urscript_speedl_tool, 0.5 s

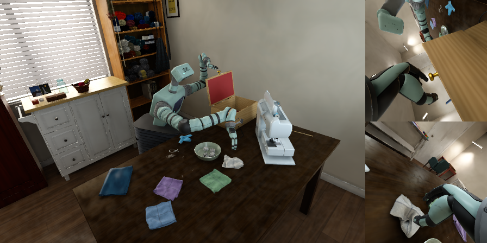R 250 733 1012, -1 99 -10, -6 -10 -99, 41, tips 13 13 104, 18 66 106, 3 66 105. L 255 433 1744, 82 37 -44, 43 11 90, 22, tips 13 -15 104, 13 -63 105, 5 -37 62. Base. Camera 845, -4 47 88, 100 8 0

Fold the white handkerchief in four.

speedl(in_tool([0.017, -0.003, 0.015, 0.03, 0.01, -0.07]), a=5) # right
rq_move(160) # right
set_thumb([0.000, 0.010, 0.000]) # right
set_index([0.000, -0.012, 0.000]) # right
set_middle([0.001, -0.011, 0.000]) # right
speedl(in_tool([0.000, 0.000, 0.000, 0.00, 0.00, 0.00]), a=5) # left
rq_move(185) # left
set_thumb([0.000, 0.000, 0.000]) # left
set_index([0.000, 0.000, 0.000]) # left
set_middle([0.000, 0.000, 0.000]) # left
set_base([0.000, 0.000, 0.000])
